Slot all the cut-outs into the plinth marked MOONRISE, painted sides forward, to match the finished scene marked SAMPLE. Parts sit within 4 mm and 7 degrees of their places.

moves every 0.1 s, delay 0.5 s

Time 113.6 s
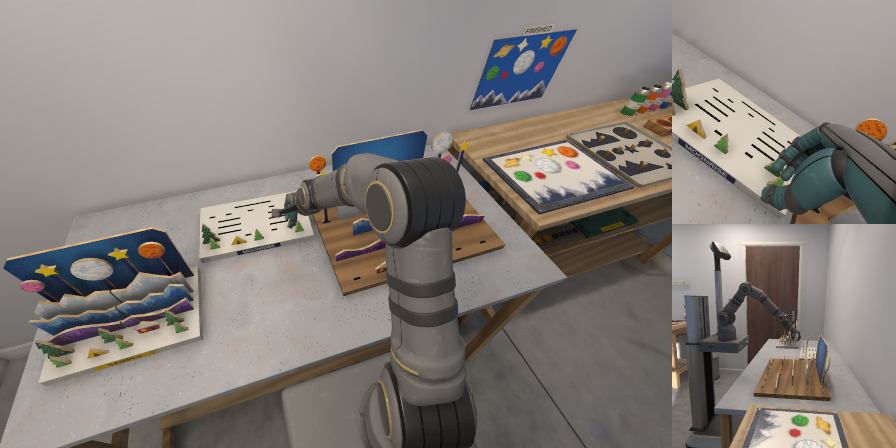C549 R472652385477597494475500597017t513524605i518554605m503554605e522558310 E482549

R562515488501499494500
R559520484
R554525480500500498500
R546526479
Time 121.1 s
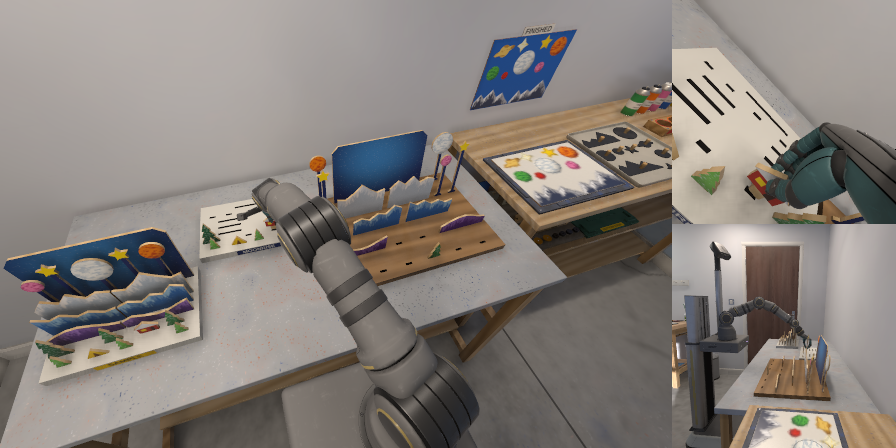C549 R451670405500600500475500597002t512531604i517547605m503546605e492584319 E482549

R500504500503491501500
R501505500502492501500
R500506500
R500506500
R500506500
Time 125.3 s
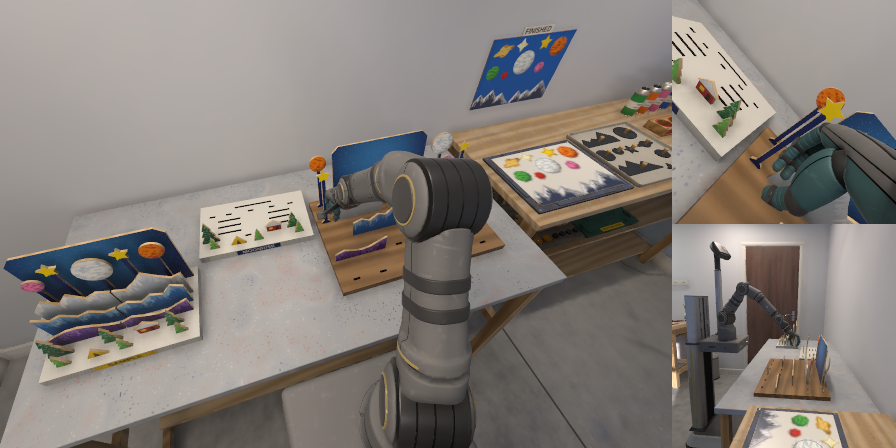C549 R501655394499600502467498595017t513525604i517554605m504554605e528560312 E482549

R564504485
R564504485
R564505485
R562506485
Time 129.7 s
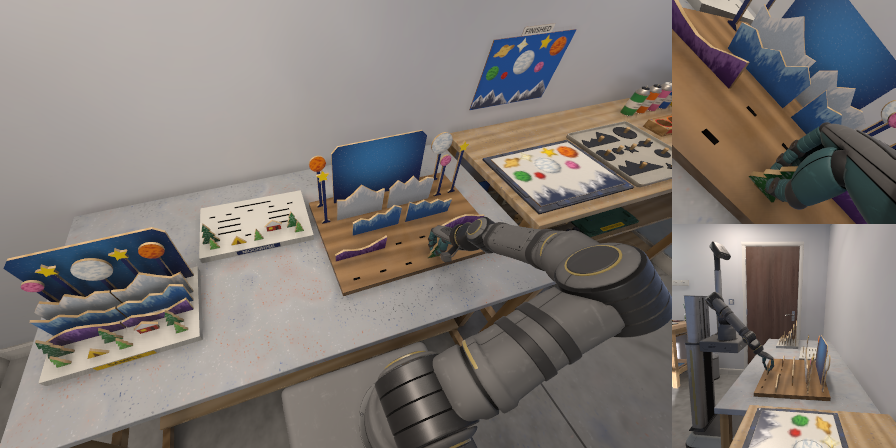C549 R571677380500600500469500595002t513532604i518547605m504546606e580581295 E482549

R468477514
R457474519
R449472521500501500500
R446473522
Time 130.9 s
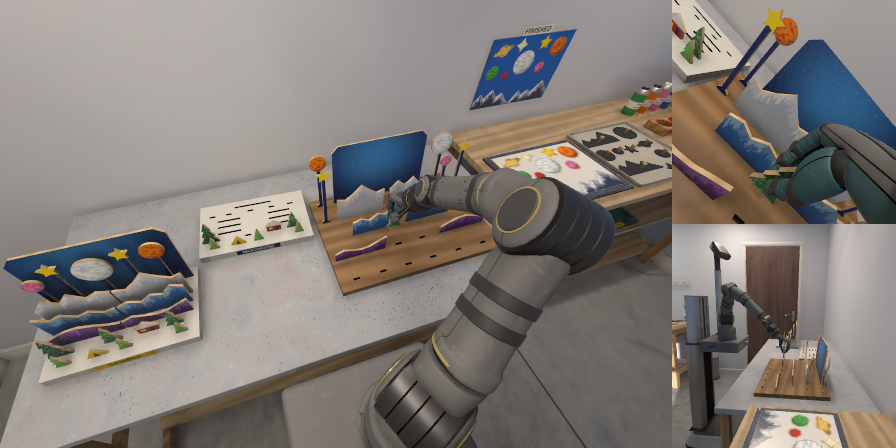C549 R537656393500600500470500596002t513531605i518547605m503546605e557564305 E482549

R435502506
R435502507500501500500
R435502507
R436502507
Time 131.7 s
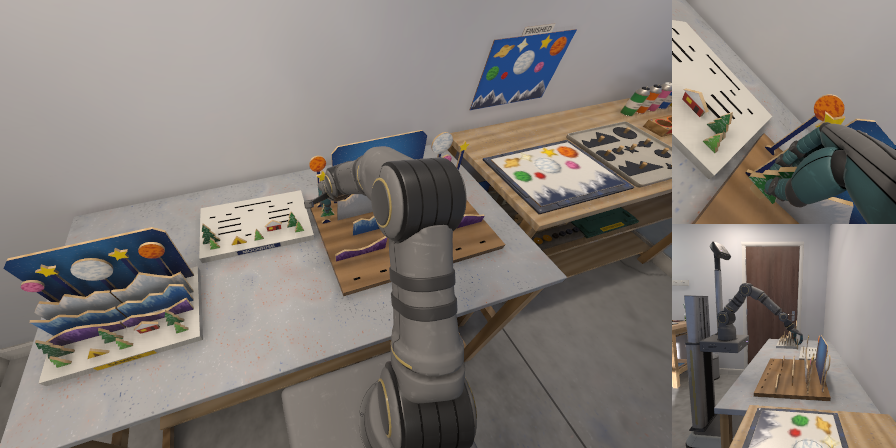C549 R490653400500600500474500596002t513531605i518547605m503546605e522561313 E482549

R437509500
R439513497
R445521494
R454528493
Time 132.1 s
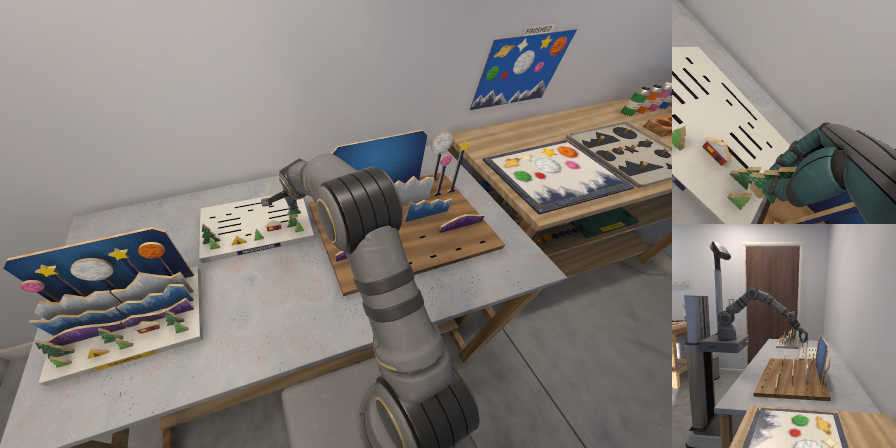C549 R466654402500600500474500597002t513531605i518547605m503546605e506568315 E482549

R470531494
R485529497
R496519499
hold
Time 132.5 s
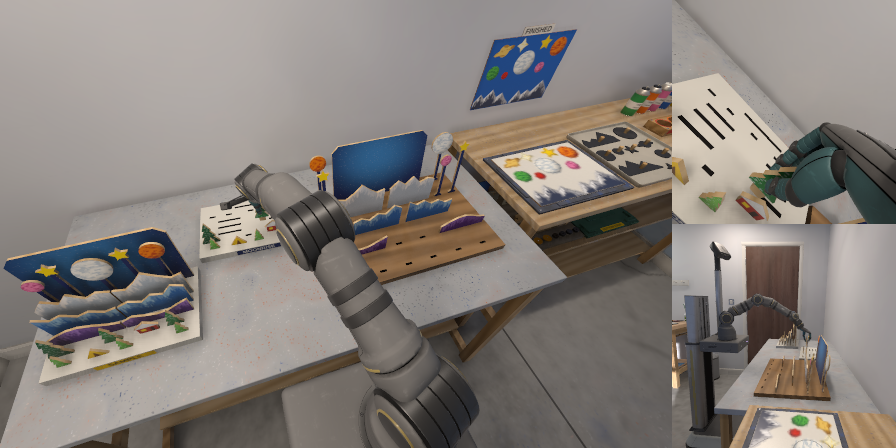C549 R443658402500600500475500597002t513531605i518547605m503546605e493579316 E482549

hold
hold
hold
hold
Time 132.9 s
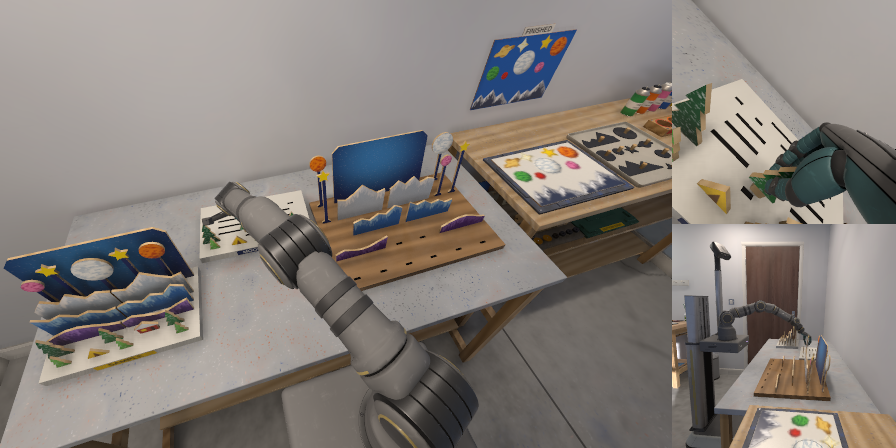C549 R432669400500600500475500597002t513531605i518547605m503546605e485591317 E482549

hold
R502499500
hold
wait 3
R501501500499497502500
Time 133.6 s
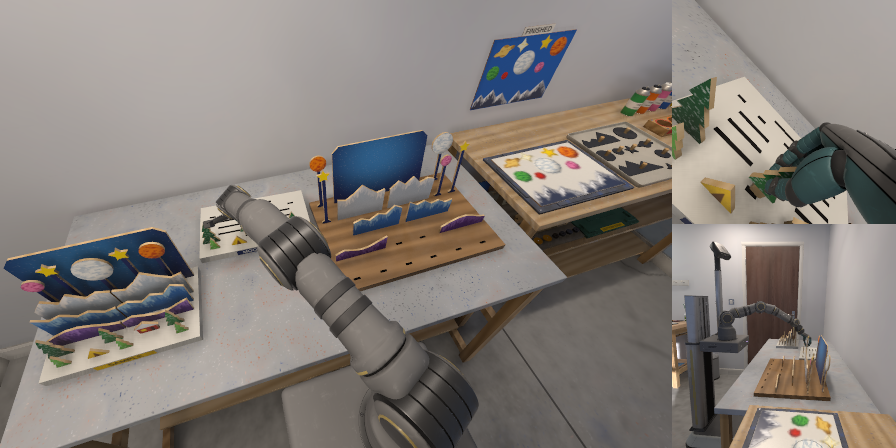C549 R432670400500600501475499597002t513531605i518547605m503546605e484593317 E482549

R501503501499494503500
R501505501
R501505500500497501500
R501506499
R501506500
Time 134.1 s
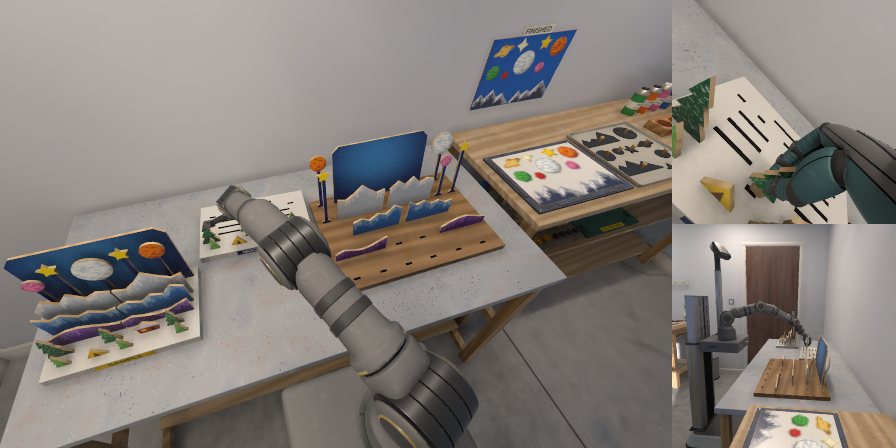C549 R432670400500600500474499597002t513531605i518547605m503546605e484592317 E482549

R501506501
R501506500
R501506500
R501505500
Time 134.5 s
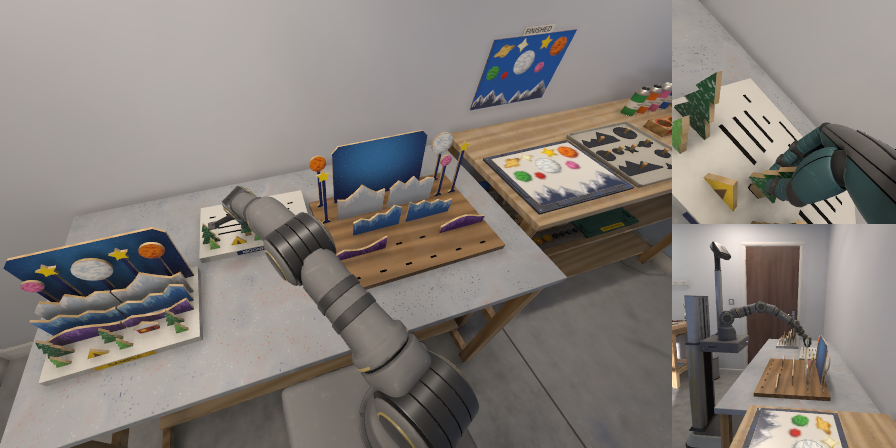C549 R432672400497600500469499595002t513531605i518547605m503546605e486592319 E482549

hold
hold
hold
Rt499505498m500498499
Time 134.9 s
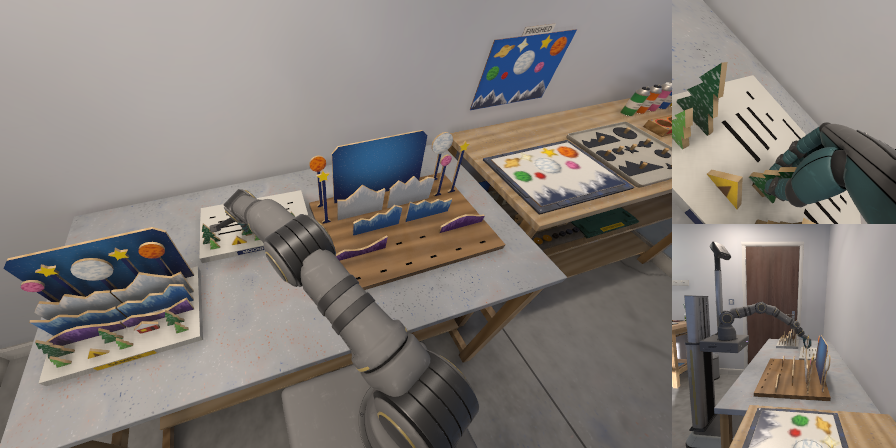C549 R432675400497600500469499595002t513531605i518547605m503546605e486594319 E482549

Rt500501500i500499500m500499500
Rt500499500i500501500m500501500
Rt500499500i500502500m500502500
Rt500498500i500502500m500502500
Rt500498500i500503500m500503500
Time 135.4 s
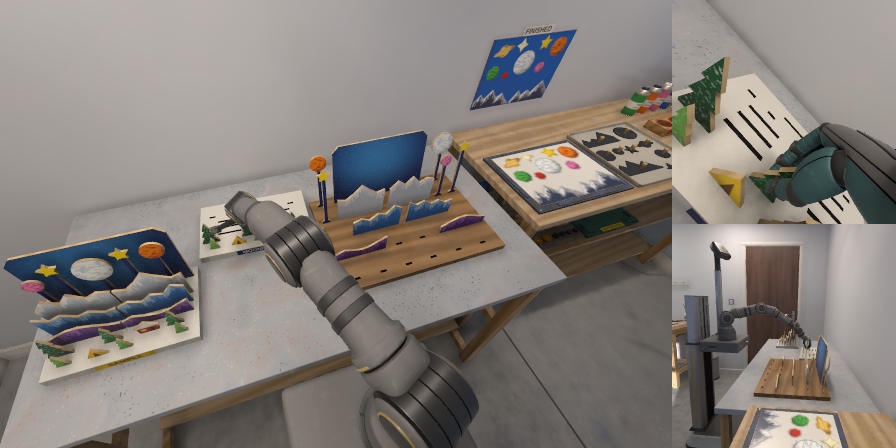C549 R432676400497600500469499595002t513531605i518547605m503546605e486594319 E482549

Rt500494500i500506500m500506500
Rt500495500i500505500
Rt500497500
hold
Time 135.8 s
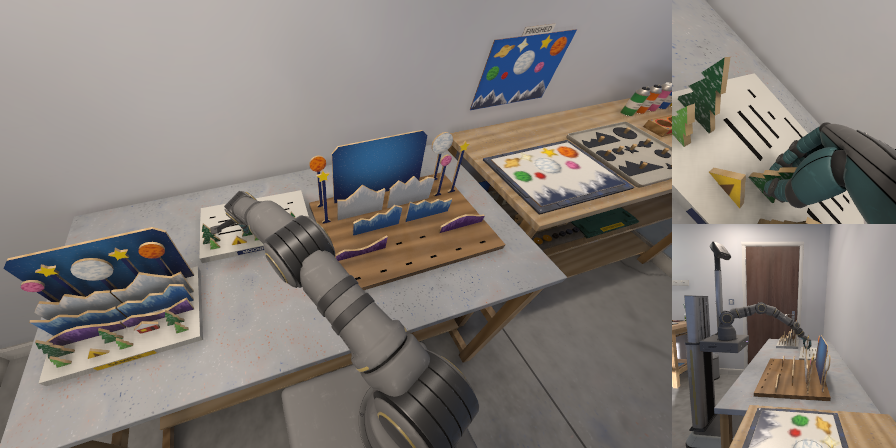C549 R432676400497600500469499595005t513530605i518548605m503547606e486594319 E482549

R500496500
R500486500
R501475500
R502469500
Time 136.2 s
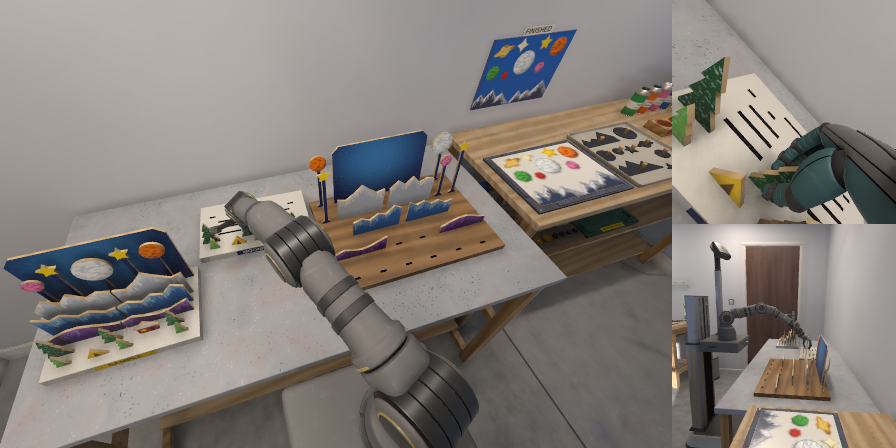C549 R432676400497600500469499595015t513525605i518553605m503553605e486594319 E482549

R505470500
R517475499
R531480499
R547483497
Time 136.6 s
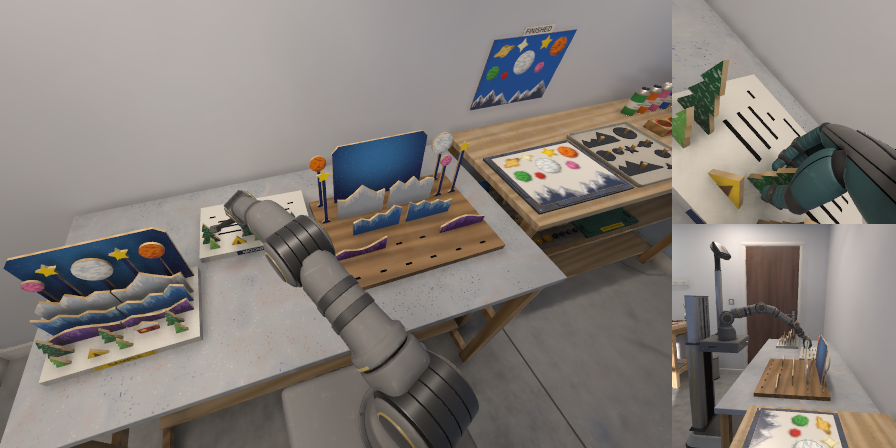C549 R432674400497600500469499595017t513525605i518554605m503554606e486594319 E482549

R556486495
R562490493
R564495492500500499500
R564500490
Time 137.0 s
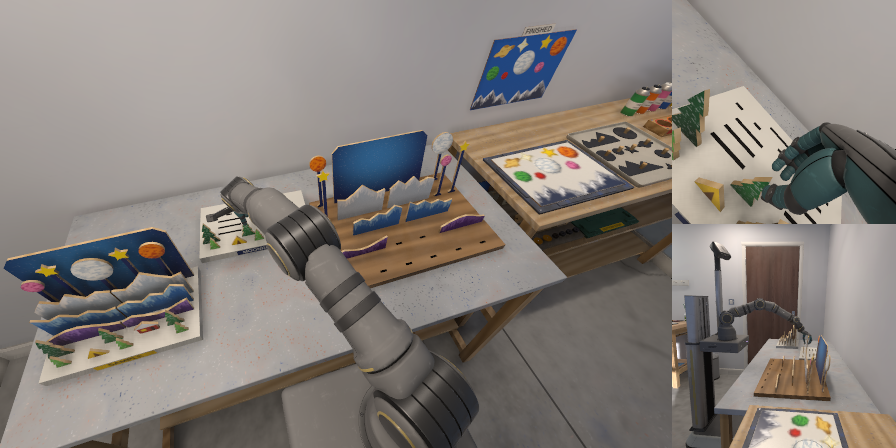C549 R434664400497600500469499595017t513525605i518554605m503554606e489586317 E482549

R563504488
R562508487499501499500
R562510486500501498500
R561512486
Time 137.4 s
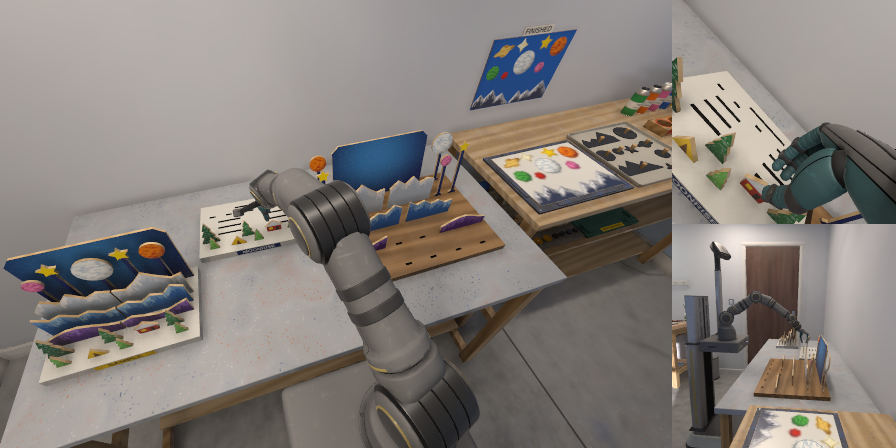C549 R453659398497600500469499595017t513525605i518554605m503554606e499572315 E482549

R561513486
R561514486
R560515486
R557516486
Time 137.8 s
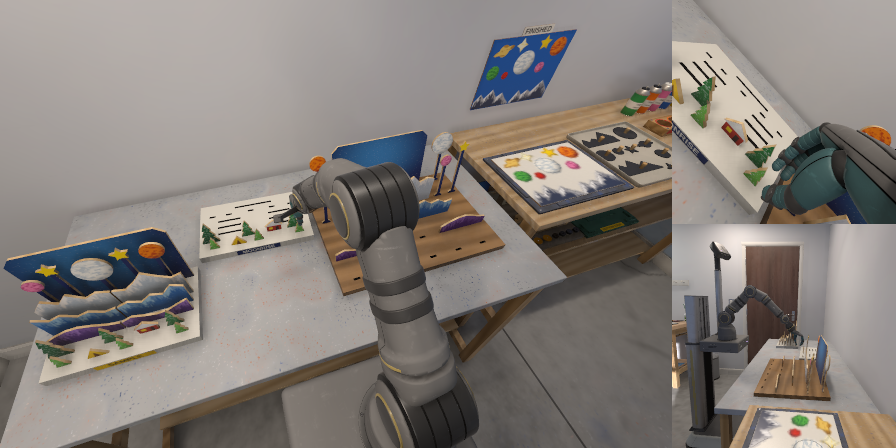C549 R477660394498600500469499595017t513525605i518554605m503554606e512564313 E482549

R551516488
R536515492
R521512496
R509508498
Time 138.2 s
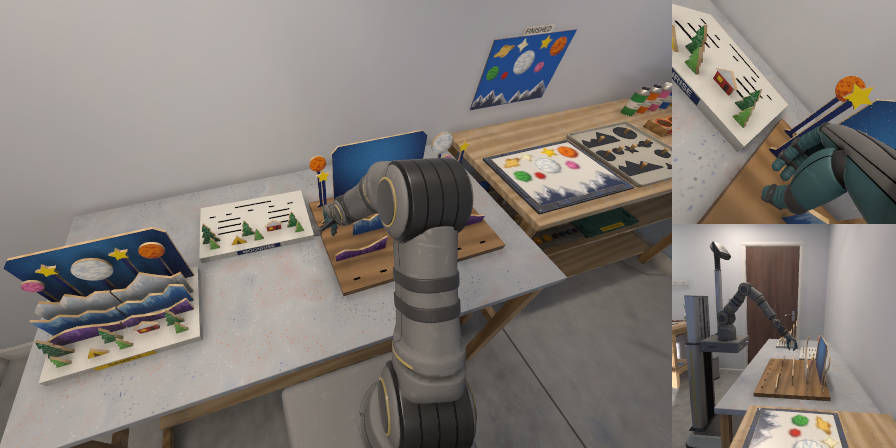C549 R499664388499600501470499595017t513525605i518554605m503554606e526561313 E482549

hold
hold
hold
hold
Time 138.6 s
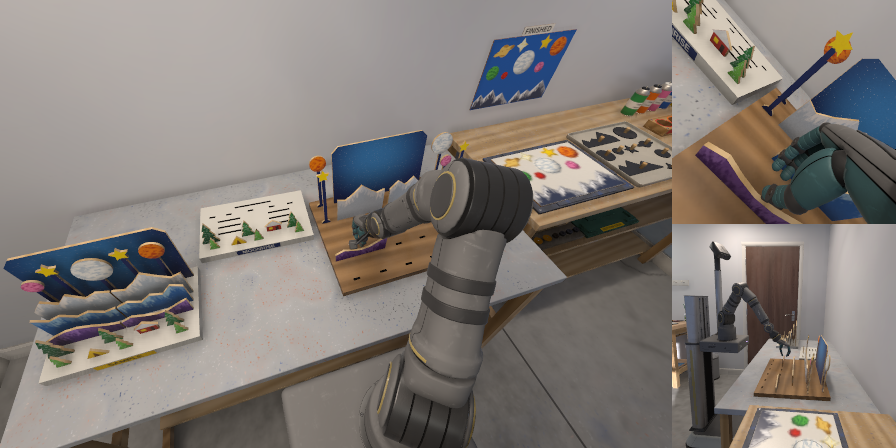C549 R518670384499600501469499595017t513525605i518554605m503554606e540562312 E482549

hold
hold
R499500500
hold
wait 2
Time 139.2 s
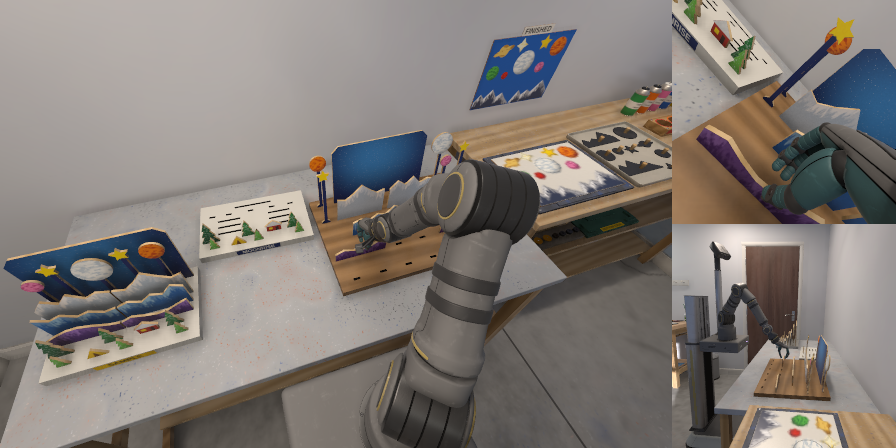C549 R520672383499600501470499595017t513525605i518554605m503554606e542563313 E482549

R500507501
R500513501
R500517500
R501516500e493508510
R501510500
hold
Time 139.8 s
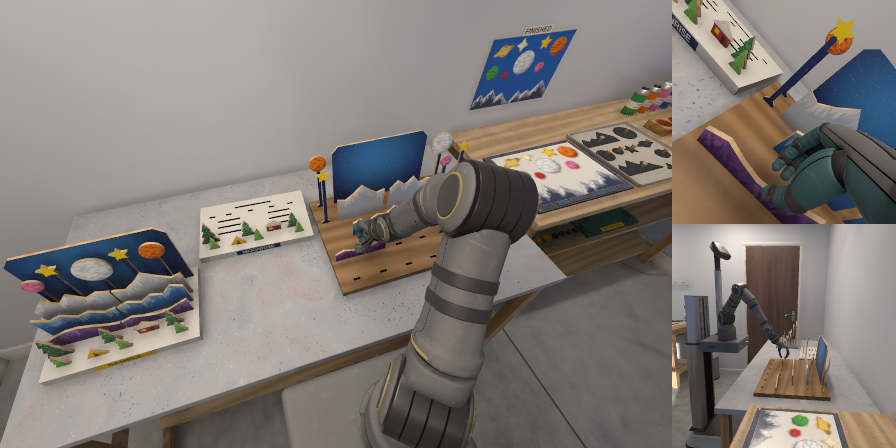C549 R520672383499600501470499595017t513525605i518554605m503554606e542563313 E482549

R500501500
Rt500505500i500497500m500497500
Rt500507500i500494500m500494500
Rt500507500
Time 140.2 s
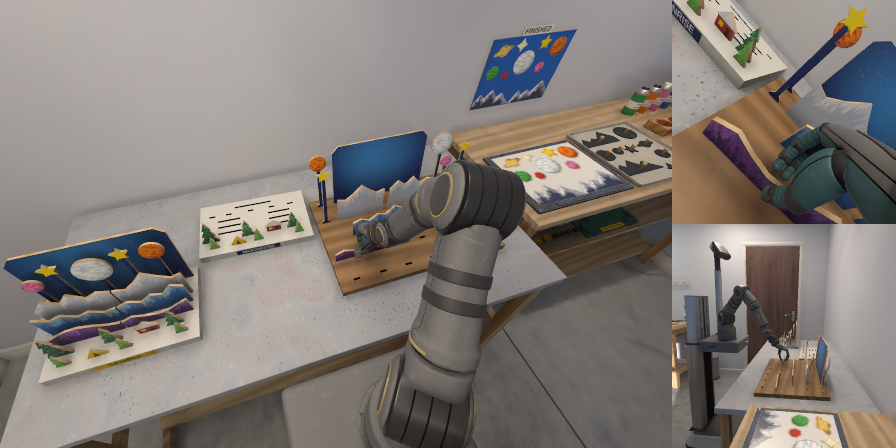C549 R520678383499600500470499595017t513525605i518554605m503554606e541566317 E482549

Rt500506500i500494500m500494500
Rt500506500i500494500m500494500
Rt500501499i500494499m500499499
Rt500506498i500497499m500498499
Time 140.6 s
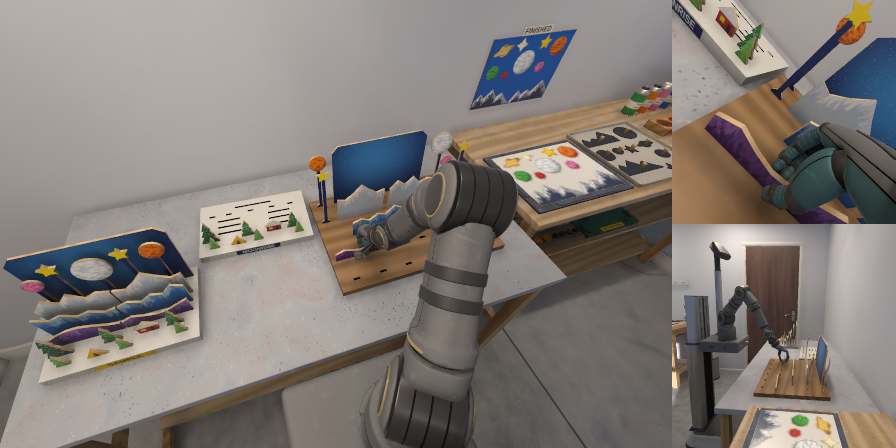C549 R520679383499600501470499595015t513525605i518554606m503553606e540566317 E482549

R500500500t501511496i499496498m501497498
Rt501512496i499496498
hold
Ri500494497
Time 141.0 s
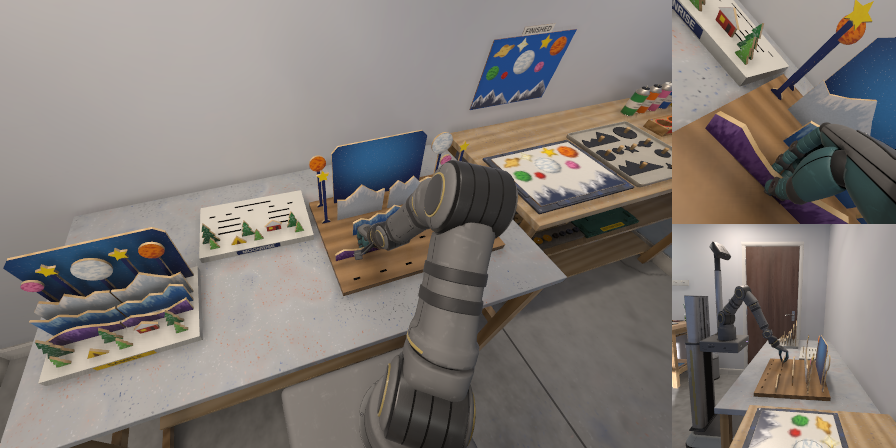C549 R520679383499600501470499595003t513531606i518547606m503547606e540566317 E482549

Rt501509497
R500498501
R500491501
R499484501
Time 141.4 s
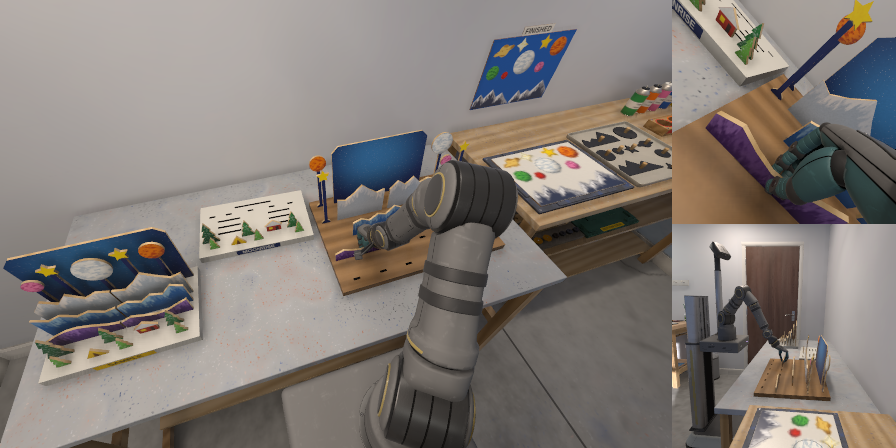C549 R520679383499600501470499595002t513532605i518547606m504547606e540566317 E482549

R493480502
R485478506
R472474512
R462470516
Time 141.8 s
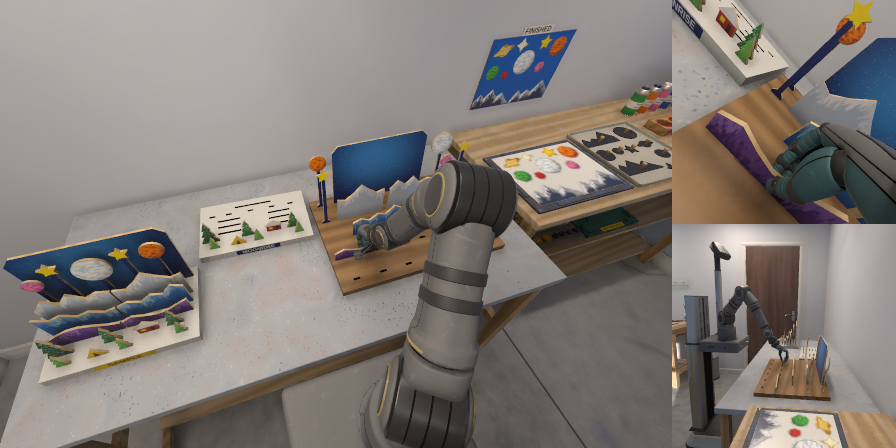C549 R520679383499600501470499595002t513533605i518547605m504547606e540566317 E482549

R454468519499501500500
R451468521500502500500
R450471524500503500500
R450475526
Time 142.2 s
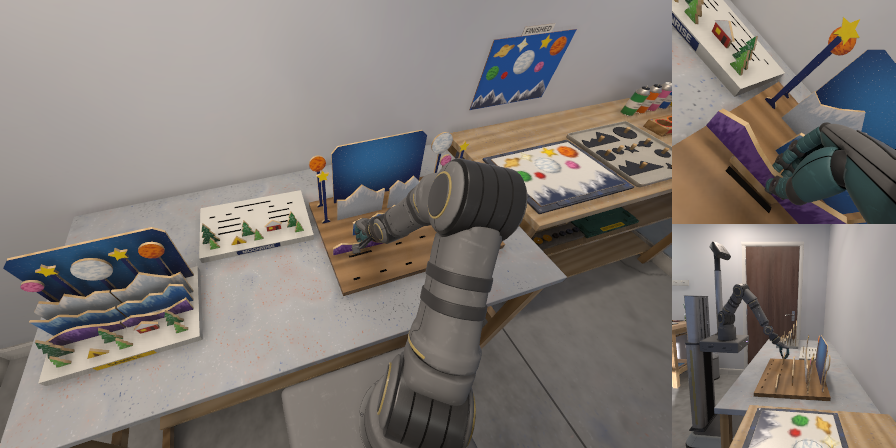C549 R518672384499600501470499595002t513533605i518547605m504547606e539563314 E482549

R448479527500502500500
R447483526500502500500
R445488526
R446495526501501500500
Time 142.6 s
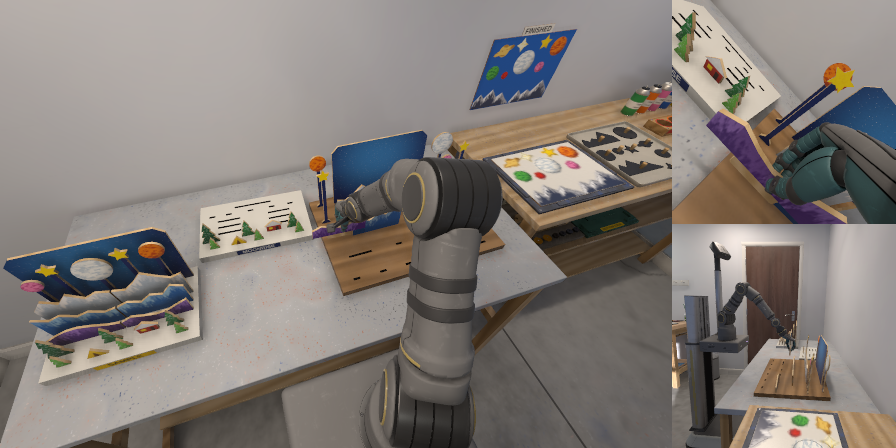C549 R502661391500600500471500596002t513533605i518547605m504547606e529560312 E482549

R451507528
R457519528
R469534522
R480544513
